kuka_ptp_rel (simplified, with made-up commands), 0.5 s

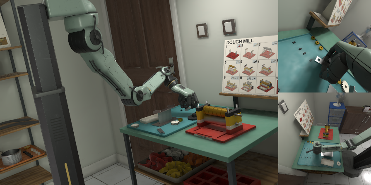R joints -34 33 71 -41 -102 84, 656 230 805, 3 -4 -100, 52 -85 5, 8, tips 22 36 129, 24 72 131, 8 54 76, -13 52 67. Torso joints 590. Base. Camera -165 -1314 1300, 31 93 -20, 92 -35 -16

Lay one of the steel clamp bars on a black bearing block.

PTP_REL {A1 10.11, A2 0.35, A3 4.65, A4 0.21, A5 -0.43, A6 -7.15}
GRIP(0.0)
